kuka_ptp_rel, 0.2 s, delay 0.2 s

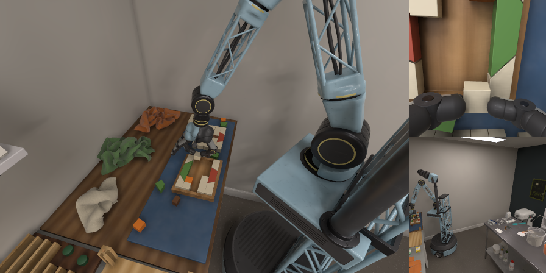R joints -11 24 21 134 -23 21 16, 470 229 74, 5 4 -100, 82 57 6, 21, tips 0 -25 158, 30 105 171, 0 20 161, -30 105 171. Torso joints 514. Camera 16 606 687, 56 -51 -65, -66 -75 3

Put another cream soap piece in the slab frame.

PTP_REL {A1 -0.60, A2 0.32, A3 -0.21, A4 -0.25, A5 -0.21, A6 0.30, A7 0.33}
GRIP(7.0)
